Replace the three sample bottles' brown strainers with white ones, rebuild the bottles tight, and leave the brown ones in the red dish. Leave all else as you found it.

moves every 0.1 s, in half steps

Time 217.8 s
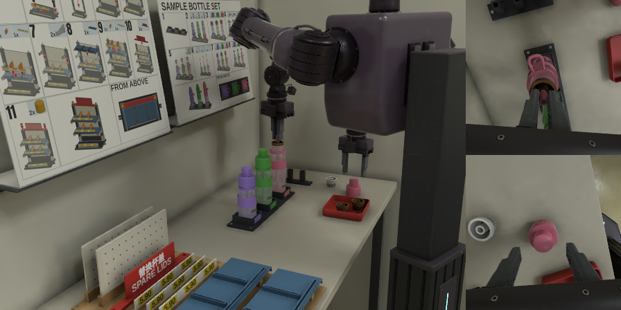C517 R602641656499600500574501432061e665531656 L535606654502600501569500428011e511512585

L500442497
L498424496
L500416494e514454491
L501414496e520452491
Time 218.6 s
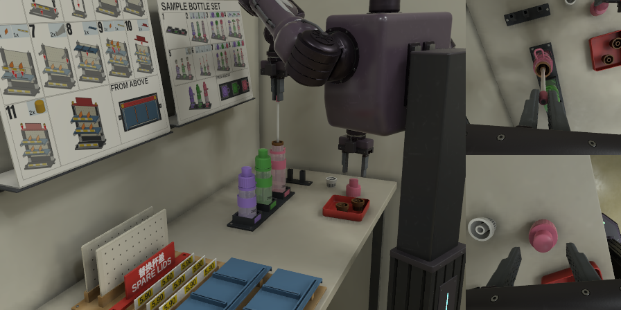C517 R602641655499600500574501432061e665531656 L535571654501600501569500428011e517491579

L500426494e534464491
L500440494e531472493
L500466497e524484498
L500488497e514498502
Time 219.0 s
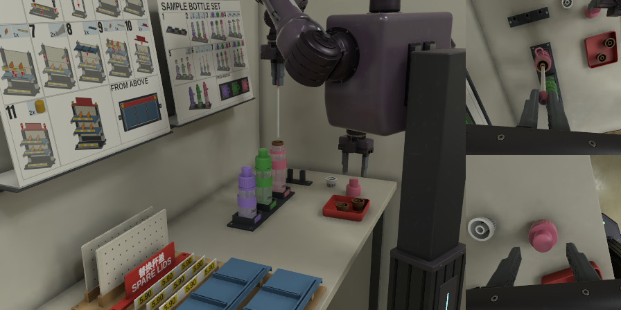C517 R602641655499600500574501432061e665531656 L535561654501600501569500428011e522484576

hold
hold
hold
hold
R479484496501502499500 L495474490
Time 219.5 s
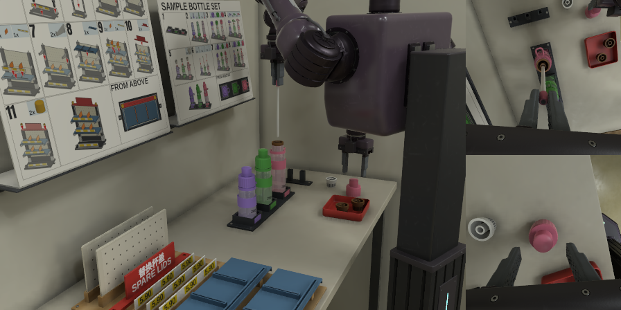C517 R602641655499600500574501432061e665531656 L535561654501600501569500428011e522484576

R452470496501506499500e454488523 L488450483e518470481
R431456495500510500500 L471440464
R419450495500512500500 L454440443500502500500
R413446493500514500500 L446444432
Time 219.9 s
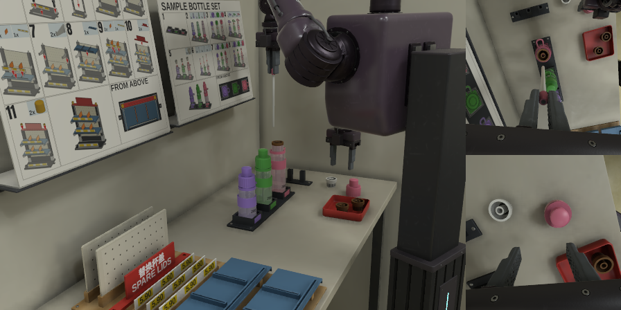C517 R588633655499600500569501428061e654529661 L530549648501600501569500427011e521475568

R412446494500514500500 L444448428500502500500e476460438
R415446497500514500500 L446450429500504500500e487458435
R418446497500516500500 L450450434e491466442
R416448495500518500500e420474507 L460458446500502500500e494478456
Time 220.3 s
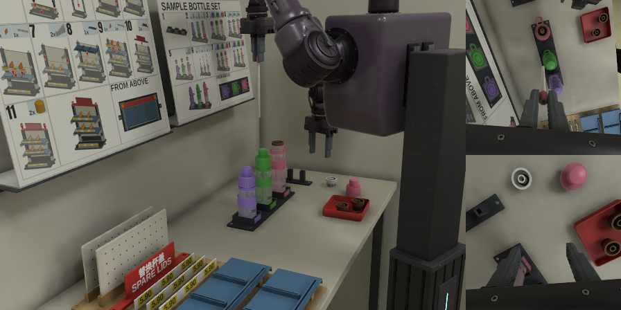C517 R569621655499600500560501420061e637525665 L517538633501600502567500426011e515466553

R415448494500518500500e414456498 L469470460500502500500e499486472
R416446495500518500500e412442491 L481484477e501494490
R415446497500518500500e418450485 Le502498504
R415448497500518500500e419452478
